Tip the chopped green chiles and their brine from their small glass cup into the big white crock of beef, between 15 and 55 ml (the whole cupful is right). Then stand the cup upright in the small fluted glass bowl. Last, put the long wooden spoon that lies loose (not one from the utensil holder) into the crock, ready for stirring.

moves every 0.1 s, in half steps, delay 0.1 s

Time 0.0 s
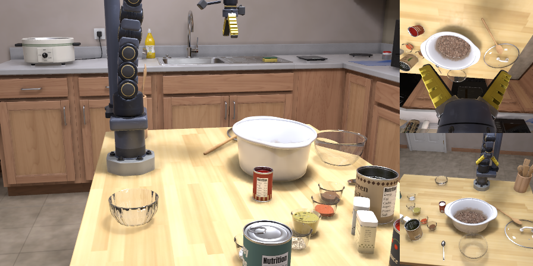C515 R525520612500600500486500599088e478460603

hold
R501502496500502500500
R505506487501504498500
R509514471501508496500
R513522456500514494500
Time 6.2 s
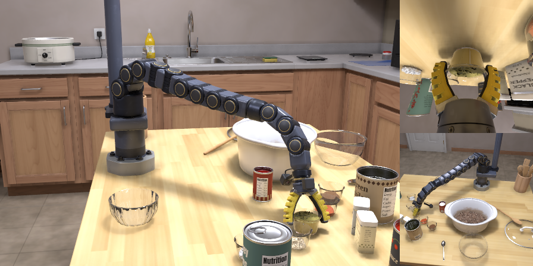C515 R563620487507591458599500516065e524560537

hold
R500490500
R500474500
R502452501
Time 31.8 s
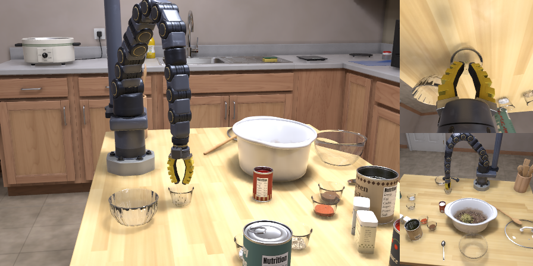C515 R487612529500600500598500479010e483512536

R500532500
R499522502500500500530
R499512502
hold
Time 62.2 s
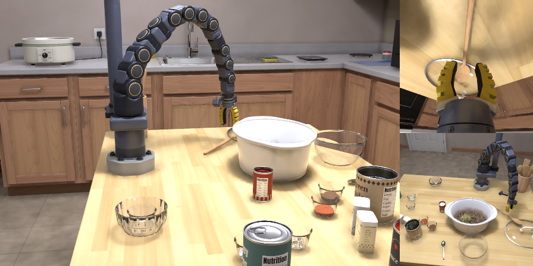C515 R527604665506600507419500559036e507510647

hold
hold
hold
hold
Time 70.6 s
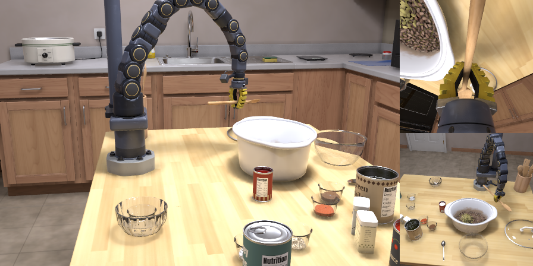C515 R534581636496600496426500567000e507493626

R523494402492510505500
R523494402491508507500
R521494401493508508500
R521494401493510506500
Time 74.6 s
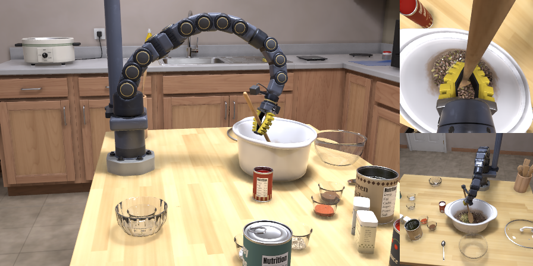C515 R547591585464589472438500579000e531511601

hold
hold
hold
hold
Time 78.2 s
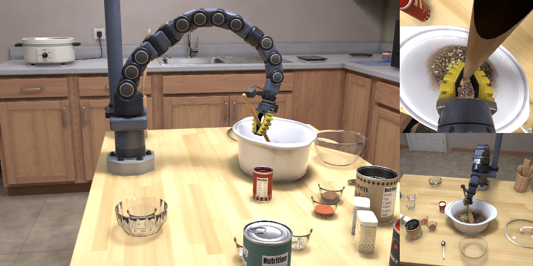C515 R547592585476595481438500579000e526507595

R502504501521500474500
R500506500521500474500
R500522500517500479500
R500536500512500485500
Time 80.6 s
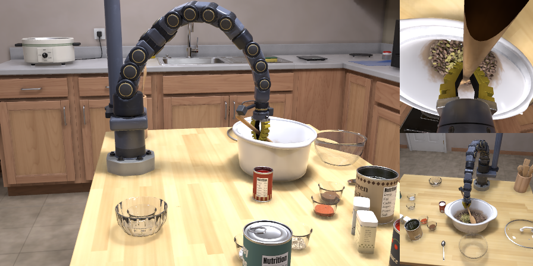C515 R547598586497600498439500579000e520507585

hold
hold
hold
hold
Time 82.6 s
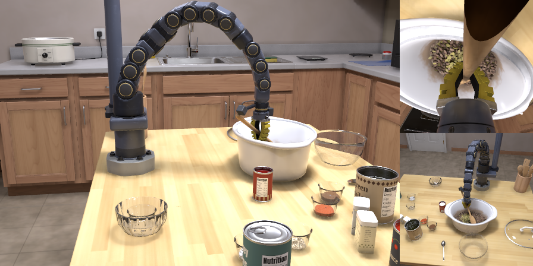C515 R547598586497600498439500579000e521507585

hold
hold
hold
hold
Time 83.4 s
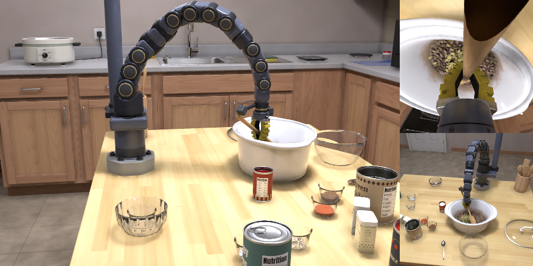C515 R547598586497600498439500579000e521507585

R492514493
R491514495
R493514495
R495512496
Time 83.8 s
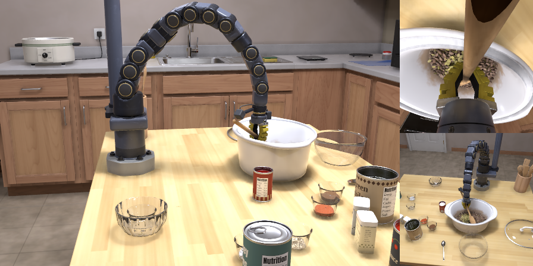C515 R545601584498600498439500579000e521509583

R497506497
hold
hold
hold
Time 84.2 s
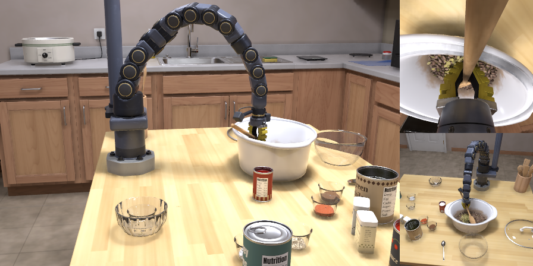C515 R545602584498600498439500579000e521509583

hold
hold
hold
hold
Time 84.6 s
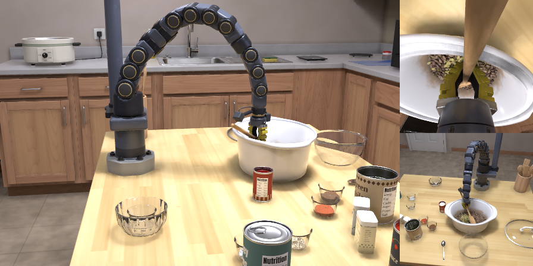C515 R545602584498600498439500579000e521509583

hold
hold
hold
hold
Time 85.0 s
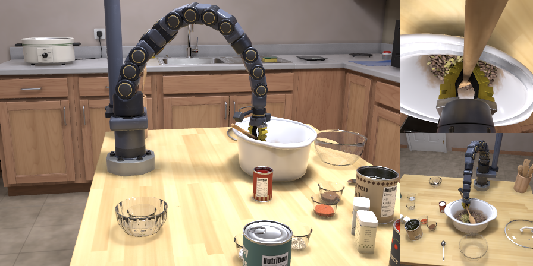C515 R545602584498600498439500579000e521509583

hold
hold
hold
hold
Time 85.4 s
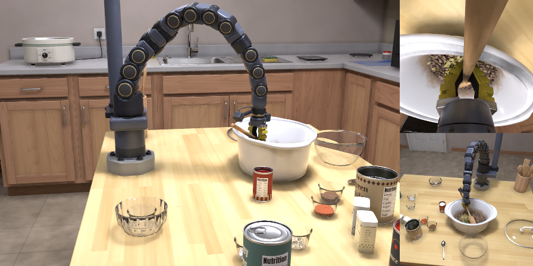C515 R545602584498600498439500579000e521509583

R500500500503500499525
hold
R500500500500500500500
hold
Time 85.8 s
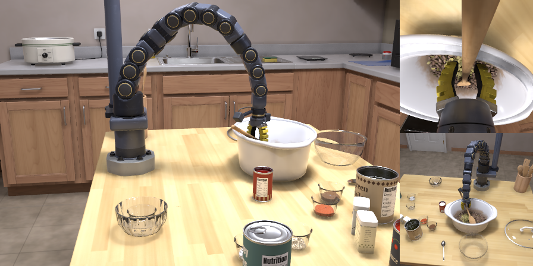C515 R545602584499600499439500579033e520509582

R500498500
R500490500
R500478500
R500456500
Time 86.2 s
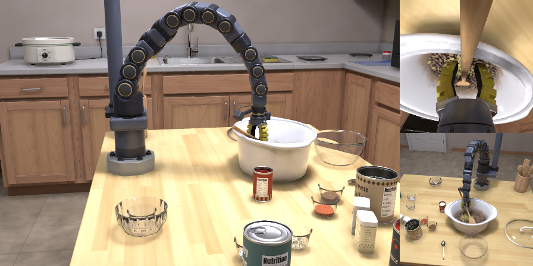C515 R545600584498600499439500579033e519507582

R500438500500500500503
R498426499
R498422499500500500511
R496418499
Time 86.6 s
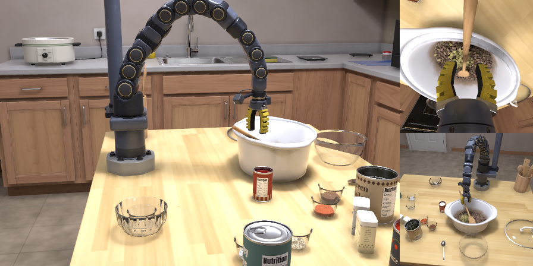C515 R545586584499600499439500579044e515499582

R493414497500500500519
R491412495502500501500
R492408493503500499517
R490416494
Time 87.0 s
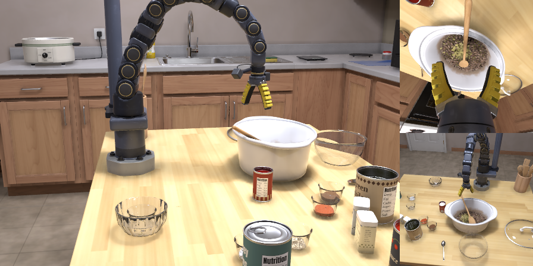C515 R543564582500600500439500579082e504484582

R491428495500500500506
R495450496
R497472497
R501486498
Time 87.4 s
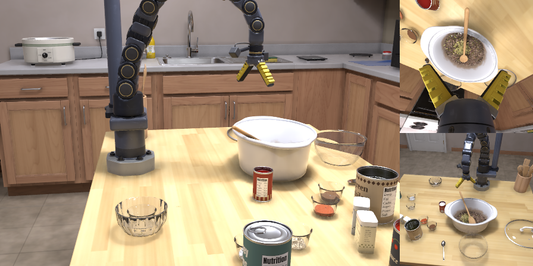C515 R542553582500600500439500579088e499479582

R500496500
hold
hold
hold
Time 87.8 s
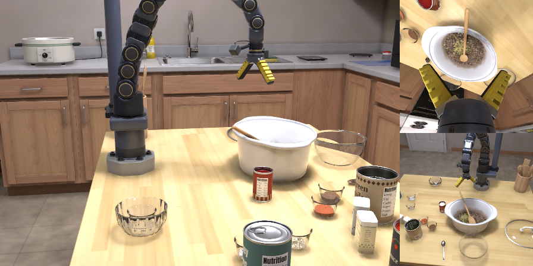C515 R542552582500600500439500579088e499478582

hold
hold
hold
hold
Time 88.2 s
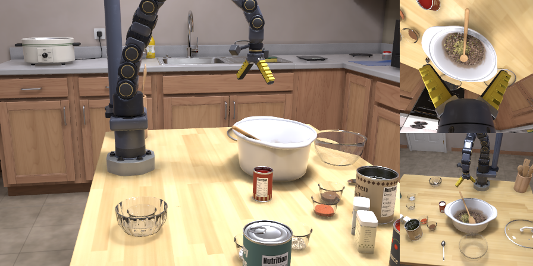C515 R542552582500600500439500579088e499478582

hold
hold
hold
hold
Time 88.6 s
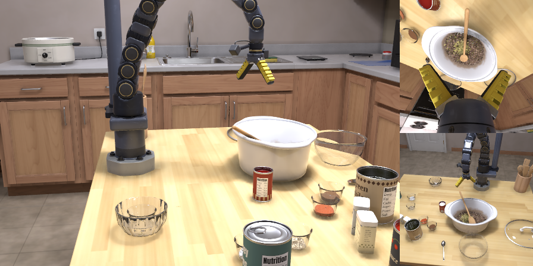C515 R542552582500600500439500579088e499478582

hold
hold
hold
hold
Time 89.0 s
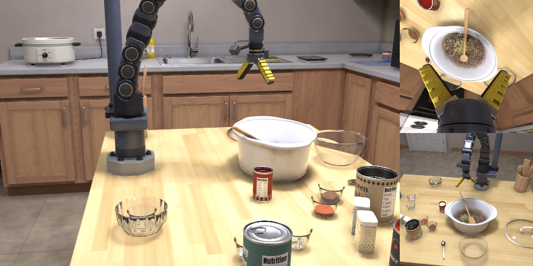C515 R542552582500600500439500579088e499478582

hold
hold
hold
hold
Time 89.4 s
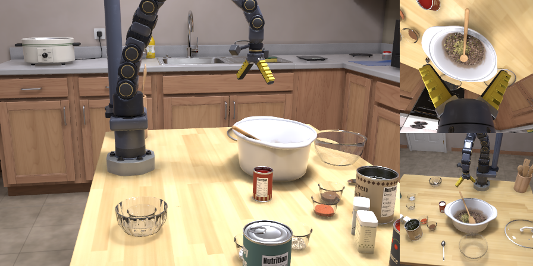C515 R542552582500600500439500579088e499478582

hold
hold
hold
hold
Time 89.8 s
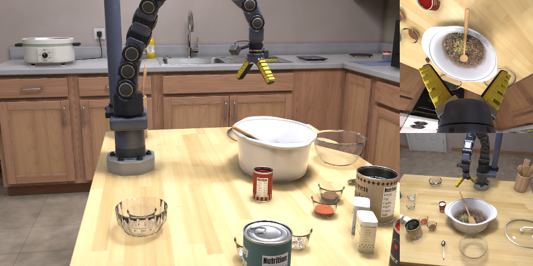C515 R542552582500600500439500579088e499478582

hold
hold
hold
hold
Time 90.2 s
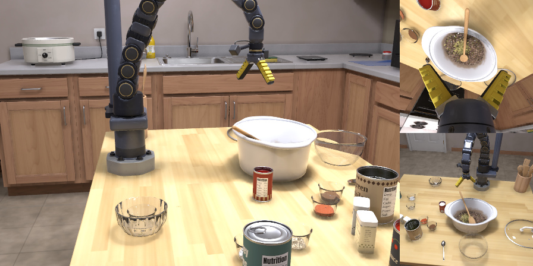C515 R542552582500600500439500579088e499478582

hold
hold
hold
hold
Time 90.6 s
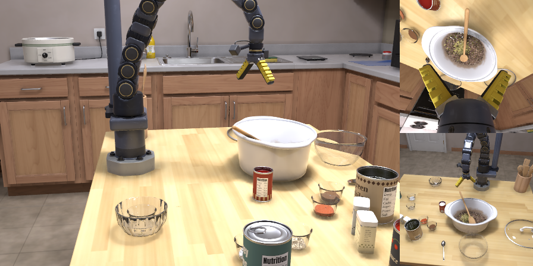C515 R542552582500600500439500579088e499478582

done
